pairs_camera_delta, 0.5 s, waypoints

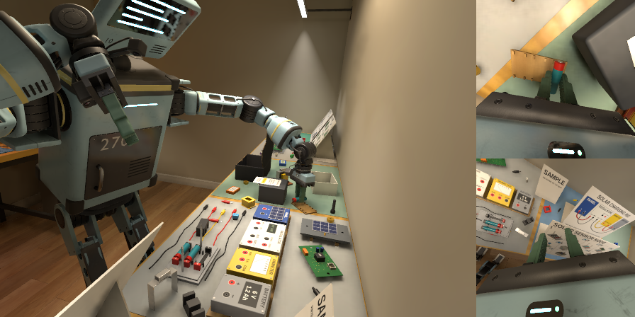R -187 -42 462, 48 87 -9, 21 -21 -96, 36. L 260 169 1145, -4 96 28, -38 -28 88, 17. Base. Camera 505, 5 -96 -29

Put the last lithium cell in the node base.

R: position x=+0 y=+0 z=+0 | L: position x=-6 y=-80 z=-36 rotation rx=+0.3 ry=-5.2 rz=-1.2 grip=-17 | base forward=+0 left=+0 turn_left=+0.0
